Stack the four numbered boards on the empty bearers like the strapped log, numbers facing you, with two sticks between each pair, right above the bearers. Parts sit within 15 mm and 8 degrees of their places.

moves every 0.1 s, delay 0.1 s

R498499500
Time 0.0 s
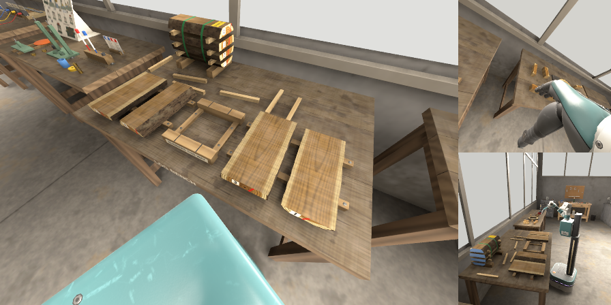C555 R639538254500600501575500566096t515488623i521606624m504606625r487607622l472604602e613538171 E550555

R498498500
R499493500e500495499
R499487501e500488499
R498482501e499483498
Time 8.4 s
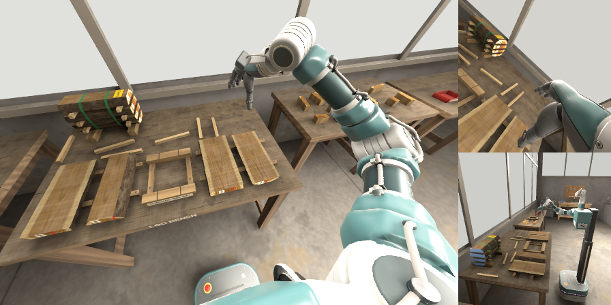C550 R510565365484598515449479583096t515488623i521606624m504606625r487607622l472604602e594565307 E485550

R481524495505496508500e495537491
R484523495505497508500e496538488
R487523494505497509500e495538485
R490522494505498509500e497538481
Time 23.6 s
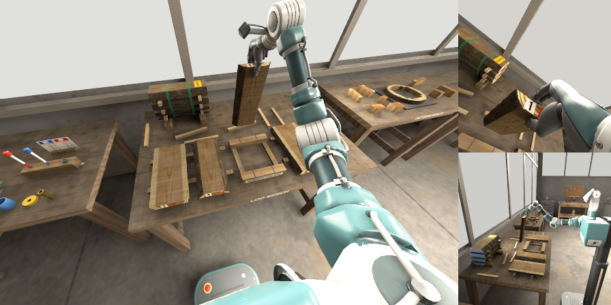C551 R525560406495598518473481595020t515522624i524557624m506557625r490543556l478541551e563572319 E485550

hold
Rt503535487m498480487
hold
hold
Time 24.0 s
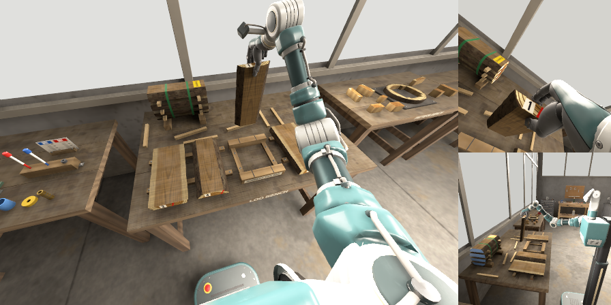C551 R524560406495598518473481595020t515522624i524557624m507557624r490543556l478541551e562572319 E485550

hold
hold
R499500496
R498504493
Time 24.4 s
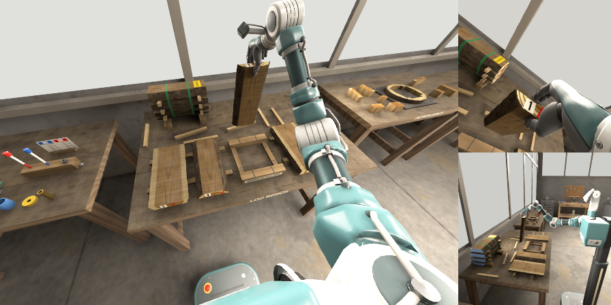C551 R524560406495598518473481594020t516522624i524557624m508557624r490543556l478541551e562572319 E485550

R497509489500501500500
R497512487
R497514487500501500500
R498514488
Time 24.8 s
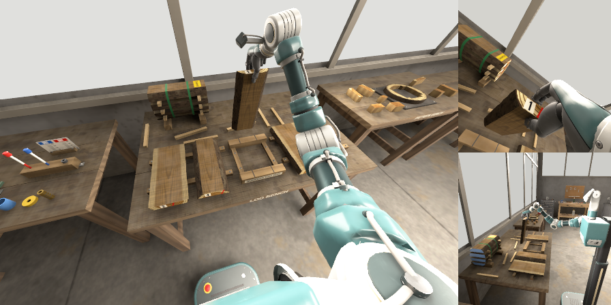C551 R523566402495598518474481595020t516522624i524557624m508557624r490543556l478541551e564577318 E485550

R498510491501501500500
R499505494t503536487
R499500496
R499497498500500500500
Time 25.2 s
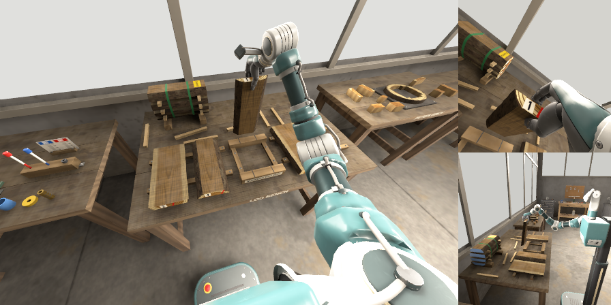C551 R523571399495598518475481595020t516522624i524557624m508556624r490543556l478541551e566582315 E485550

hold
hold
R500504497500498500500
R502512496500497501500
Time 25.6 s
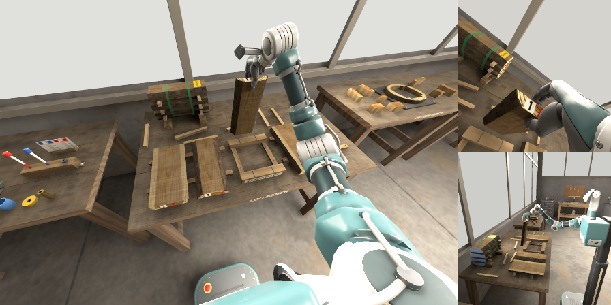C551 R523571399495598518475481595020t516522624i524557624m508556624r490543556l478541551e566582315 E485550

R504518489503497501500
R505518479507498502500
R507515466512499504500t504536487m497480487
R510511457516500505500
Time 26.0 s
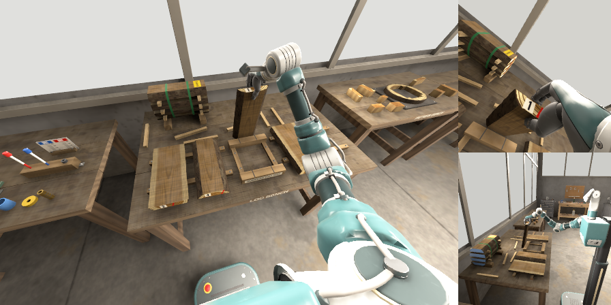C551 R525580394492597524472474593020t516522624i524557624m508556624r490543556l478541551e571590309 E485550

R511510454518500504500
R510512455518500504500
R509514459517499505500
R508515462517499505500
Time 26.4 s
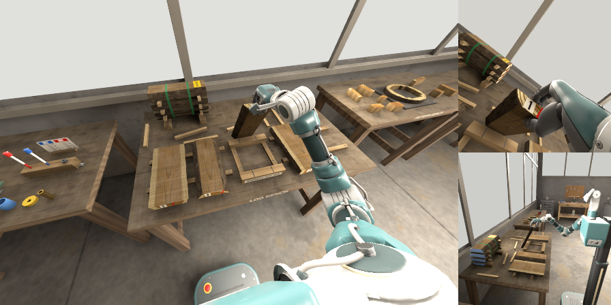C550 R530586377485586548476449583020t517522624i524557624m506556624r490543556l478541551e586606289 E485550

R507517464517500505500
R506519466518500505500
R506520469518499504500
R507522470518500504500
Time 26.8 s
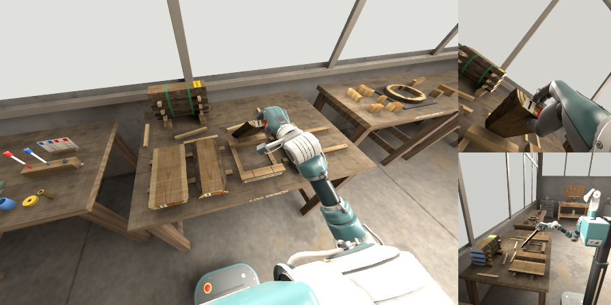C550 R534594364479570568480428567020t517522624i524557624m506556624r490543556l478541551e591619260 E485550

R506524472518500505500
R505525473518500505500
R505527474519500505500
R505530475519499505500
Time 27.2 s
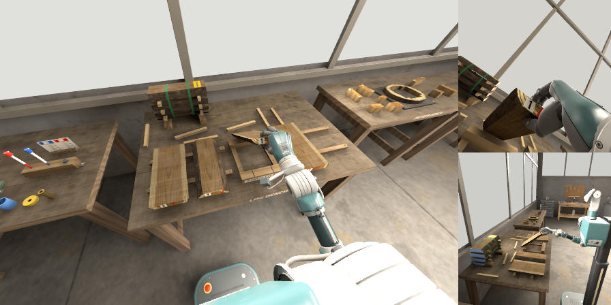C550 R538605353475549584486413547020t517522624i524557625m506556624r490543556l478541551e584626231 E485550

R505534477519499505500
R505537478519500506500t502536487
R503540480517500505500
R502542483513499504500
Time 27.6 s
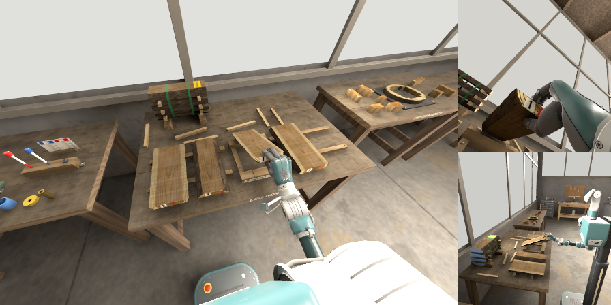C550 R541620344473524593493403523020t516522624i524557624m506556624r490543556l478541551e574628215 E485550

R502542488508500503500e494504504
R502539492e503502508
R501529495e505501508
R500518498
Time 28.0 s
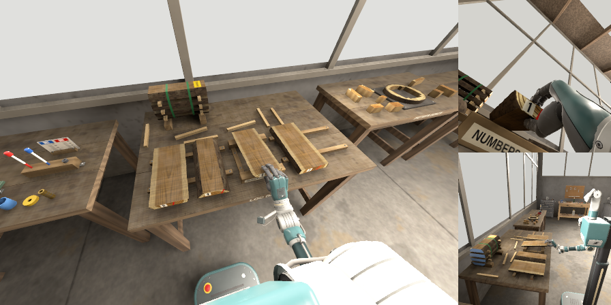C550 R543638340472514595496401513020t516520624i523555624m506555622r490543556l478541551e571629216 E485550

R499508499i497489496
hold
hold
R499503500t503529492i499492496m499487493
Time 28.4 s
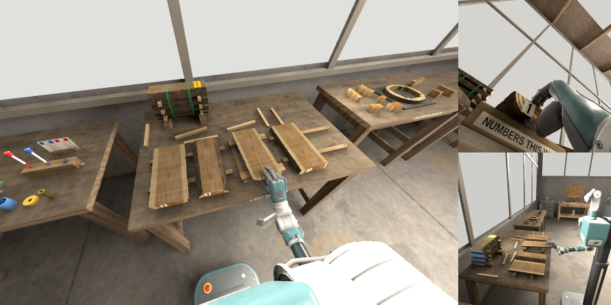C550 R543641340472513595496401512020t515520625i522555624m506554622r490543556l478541551e571630217 E485550

R499505500t501510499i500497499m500495498
Rt500499500i501500500m501500500
R500504500t500498500i501500500m503500500
R500504497t500496499i500500499m501500499
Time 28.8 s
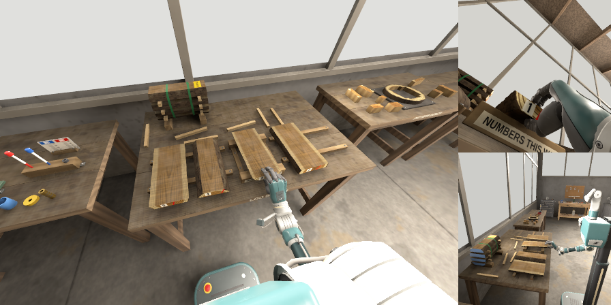C550 R543641340472513595496401512021t515521625i523557625m505557623r490543556l478541551e571630218 E485550

R501503494t500495500i499501499m501500499
R502502488t500492500i500507500m501506500r500499501l500499501
R503499483t500492500i500516501m500516502r500499504l500499504
R504492481499500500500t500493499i501520501m500520502l500499503
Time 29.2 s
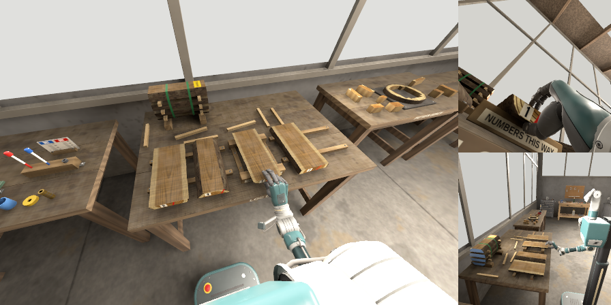C550 R544642336472514595496401513035t515512624i523563624m506561623r490542557l478541552e571629215 E485550

R505487482498500500500t500489499i501520501m500521502r500499507l501499505
R506477487495501499500t499491500i501513501m500514501l501499504
R507467494491502498500t499496500i500507500r500499504l501499504
R507460501488503497500t500504501m500503500l500500502
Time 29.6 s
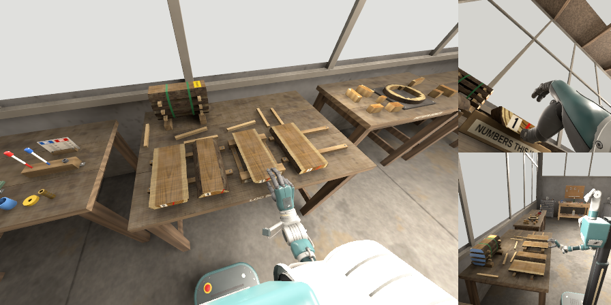C550 R547635330473520594495402519071t515500624i524585626m506585625r490541564l479539558e574624207 E485550

R507457507485504496500t500507501i500501500r500500501
R506457512483503496500
R503462516483503496500t500503500
R498471523483503496500
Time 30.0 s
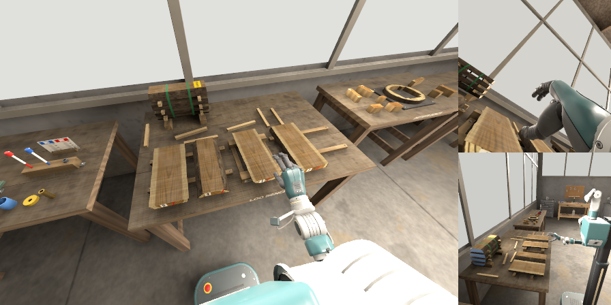C550 R550618334479542588491409542066t515506625i524587626m506587625r490540566l478539559e579619201 E485550

R492480530483502496500
R488487536483501496500
R486492540483500496500
R486494539483500496500
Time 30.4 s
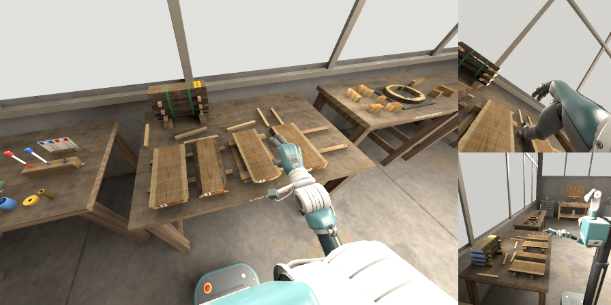C550 R546610347483564575487423563066t515506624i524587626m506587625r490540566l478539559e582625218 E485550

R487495535485501497500
R490496525489501498500
R494497515493500498500
R497498506
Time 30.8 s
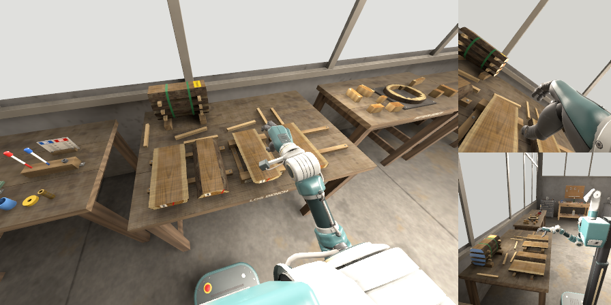C550 R541609359487578561484438577066t515506624i524587626m506587625r490540566l478539559e583627245 E485550

R498499501499500500500
R499499499
hold
B500500501
B503501509
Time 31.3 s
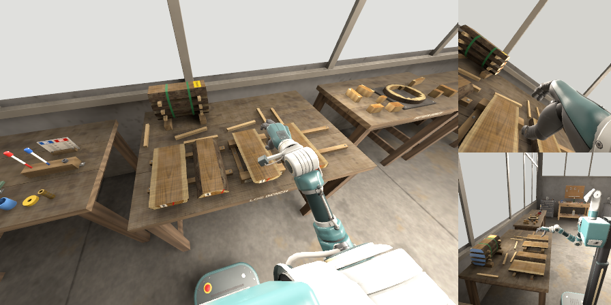C550 R540609360487580559484440578066t515506624i524587626m506587625r490540566l478539559e583627249 E485550

B509504524
B516507541
B521510555
B524511564
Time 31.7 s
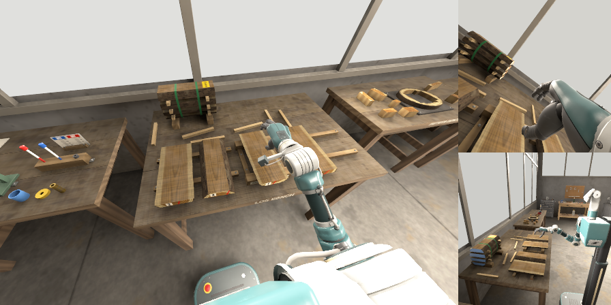C550 R540608361487579559484439578066t515506624i524587626m506587625r490540566l478539559e582627250 E485550

B526512567
B525512566
B522511560
B518509550
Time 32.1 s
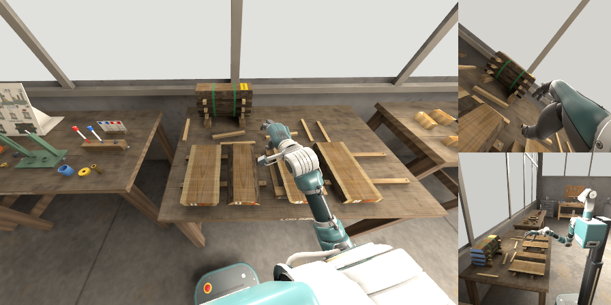C550 R540609360487580559484440578066t515506624i524587626m506587625r490540566l478539559e583627249 E485550

B513506535
B507503519
hold
hold
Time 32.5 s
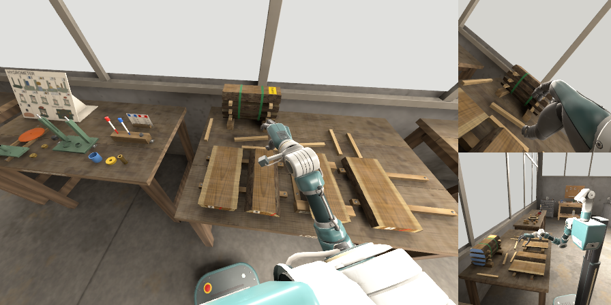C550 R541609360487580559484440578066t515506624i524587626m506587625r490540566l478539559e584627248 E485550

hold
hold
R498500500
hold
